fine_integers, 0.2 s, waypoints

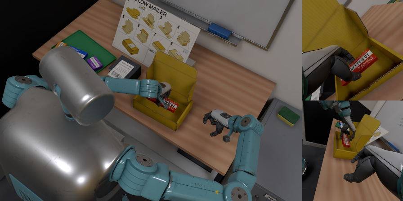R 498 -311 880, -15 21 -97, 52 85 11, 28, tips 15 17 124, 15 77 125, 7 43 74. L 518 -68 847, 0 1 -100, -100 -3 0, 41, tips 15 -20 124, 21 -75 125, 4 -76 125. Base. Camera -170 -417 1991, 48 28 -83, 56 -82 4
49760,-31107,87959,-7741,-28274,-2437,2826,1488,1678,12440,1520,7701,12530,661,4305,7361,51830,-6753,84750,-22540,21835,158,4051,1550,-1980,12434,2118,-7508,12502,438,-7554,12531,0,0,0

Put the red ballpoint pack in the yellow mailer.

49719,-31084,87980,-7741,-28273,-2451,2788,1502,1687,12442,1551,7649,12537,663,4306,7373,51903,-6685,84731,-22545,21886,11,2557,1615,-2820,12270,2100,-6878,12404,438,-7233,12473,-9,-15,0
